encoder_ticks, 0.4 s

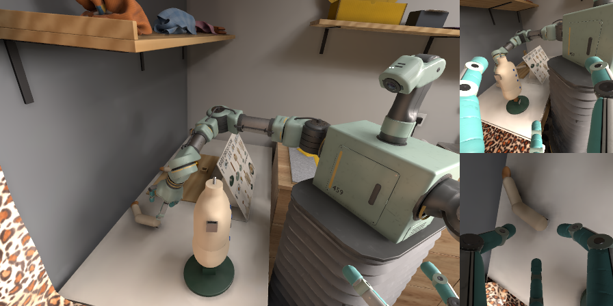R joints 87 58 -103 103 -151 98 74, 531 -423 125, 25 -36 -90, -55 71 -44, 68, tips 0 -42 147, 37 21 147, -36 21 146. L joints 36 56 -12 107 -61 102 -156, 353 214 405, -28 -96 -7, -90 23 37, 142, tips 0 82 147, 71 -41 147, -71 -41 147. Torso joints 324. Base. Camera 670 281 731, -45 -76 -47, -88 47 8
3043,2704,872,3219,331,3161,2891,68,0,-42,147,37,21,147,-36,21,146,2463,2688,1910,3267,1354,3208,278,142,0,82,147,71,-41,147,-71,-41,147,324,0,0,2048

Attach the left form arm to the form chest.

2983,2697,873,3185,273,3095,2939,68,0,-42,147,37,21,147,-36,21,146,2462,2688,1910,3267,1354,3208,278,142,0,82,147,71,-41,147,-71,-41,147,325,0,0,2048
